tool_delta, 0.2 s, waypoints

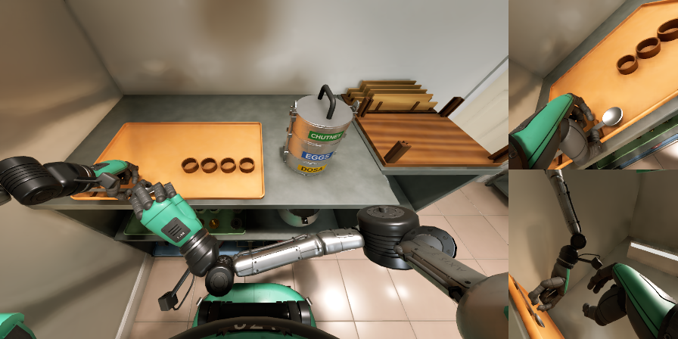R -222 325 187, -57 23 79, -38 -93 0, 26, tips 16 26 124, 24 67 125, 6 68 125, -10 40 66, -22 39 60. L -352 422 260, -1 100 0, 0 0 -100, 9, tips 18 -30 106, 18 -64 108, 6 -44 74, -10 -40 66, -22 -39 59. Base. Head 0 42. Camera 1244, 0 79 62, 100 0 0

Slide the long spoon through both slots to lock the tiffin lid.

R500500500t500499500i500499501m500501500r500500500l500500500 L500501510500500500499t500500500i500500500m500500500r500500500l500500499 B500500500
